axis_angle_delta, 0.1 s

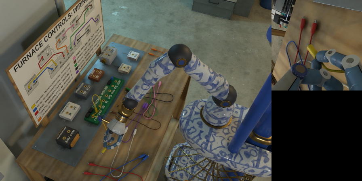R 497 381 908, 18 70 -69, -10 -68 -72, 14, tips 0 28 103, 8 3 144, -8 4 143. Base. Camera 126 877 2071, 26 -58 -77, -91 -41 1

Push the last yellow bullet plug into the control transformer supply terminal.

position: 0.8 0.2 1.0; rotation: -0.52 -0.50 -0.70 2.1; gripper: 0.0; thumb: 0.0 0.0 0.0; index: -1.1 0.0 -0.6; middle: 1.1 -0.1 -0.6
base: 0.0 0.0 0.0
